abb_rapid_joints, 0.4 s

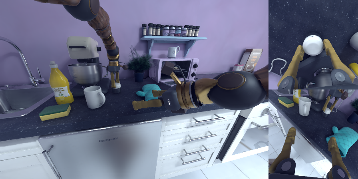R joints 95 9 58 99 139 -11 -47, 429 175 105, 16 90 -41, 99 -16 2, 100. L joints 105 16 -25 45 23 -62 79, 579 483 64, -1 0 -100, -92 -39 1, 61. Torso joints 476. Camera 168 52 257, 77 52 -38, 56 -83 -1
T_ROB_R: MoveAbsJ [94.6,9.2,57.8,99.3,138.7,-11.1,-47.2], vmax, fine, tool0;
T_ROB_R: g_MoveTo 100.0;
T_ROB_L: MoveAbsJ [104.9,16.4,-24.9,44.6,23.0,-62.3,79.4], vmax, fine, tool0;
T_ROB_L: g_MoveTo 60.7;
Set_torso [475.9];

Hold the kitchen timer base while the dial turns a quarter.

T_ROB_R: MoveAbsJ [94.4,9.3,58.1,99.1,138.5,-10.7,-47.2], vmax, fine, tool0;
T_ROB_L: MoveAbsJ [100.1,18.6,-24.3,35.0,22.9,-66.3,79.2], vmax, fine, tool0;
T_ROB_L: g_MoveTo 57.3;
